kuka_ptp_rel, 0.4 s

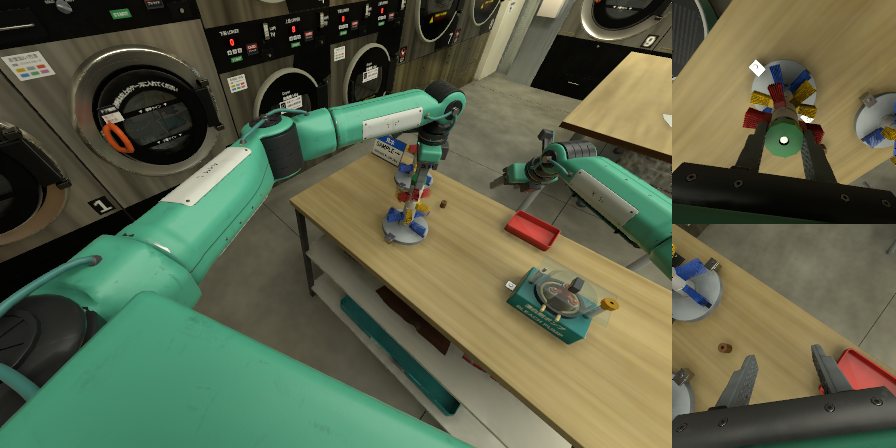R joints 78 25 -81 52 -104 53 5, 883 -212 146, 50 21 -84, 38 -93 -1, 62. L joints 85 10 -81 60 -99 94 150, 732 35 205, 0 -1 -100, 98 19 0, 38. Torso joints 662. Base. Camera 130 30 651, 61 26 -75, 39 -92 0

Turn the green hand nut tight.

R: PTP_REL {A1 0.01, A2 0.05, A3 -0.01, A4 0.12, A5 -0.04, A6 0.01, A7 0.09}
L: PTP_REL {A1 0.48, A2 0.23, A3 -0.95, A4 0.24, A5 0.96, A6 -0.43, A7 -27.47}
L: GRIP(28.4)
